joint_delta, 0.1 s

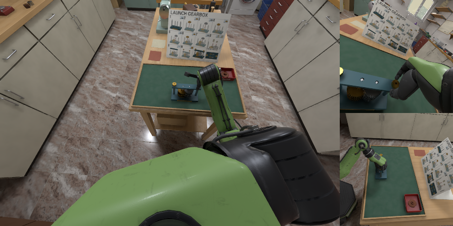R joints 11 24 124 -103 44, 484 -306 126, 7 2 -100, 76 -65 4, 18, tips 15 24 124, 15 70 126, 6 43 73, -10 40 65. Torso joints 685. Base. Camera 111 -18 639, 43 -13 -89, -29 -96 0

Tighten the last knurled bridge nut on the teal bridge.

R514479492517206501t500500500i500500500m500500500r500500500 B500500500
